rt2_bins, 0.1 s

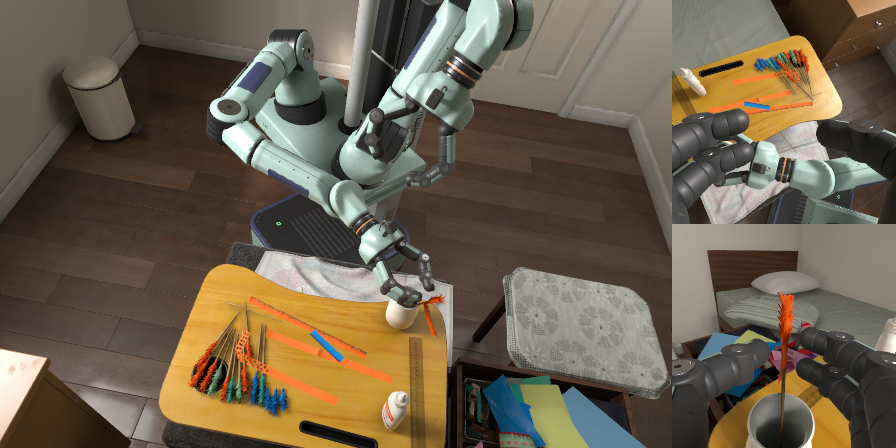R 241 602 422, -8 98 -19, 100 8 0, 24, tips 0 -24 176, 15 23 178, -15 22 178. L 296 485 743, 57 1 -82, 35 -91 22, 54, tips 0 39 163, 15 -38 165, -15 -38 165. Camera 756 863 1325, -41 -45 -79, -81 58 9

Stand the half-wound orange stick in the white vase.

0 128 127 128 128 128 128 211 128 126 128 128 130 128 128 129 128 128 128 128 128 128 128 164 128 128 128 128 128 128 128 128 128
